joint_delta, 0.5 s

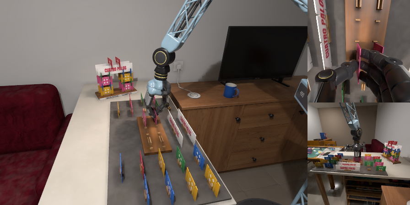R joints 11 46 8 105 -2 23 -37, 740 -40 90, 11 7 -99, 84 53 13, 0, tips 0 -11 176, 30 9 178, 0 9 178, -30 9 178. Torso joints 630. Base. Camera 471 686 552, 31 -82 -47, -93 -36 2

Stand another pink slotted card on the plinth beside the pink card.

R499513499497499490500501t500506498i500497499m500497498r500497498
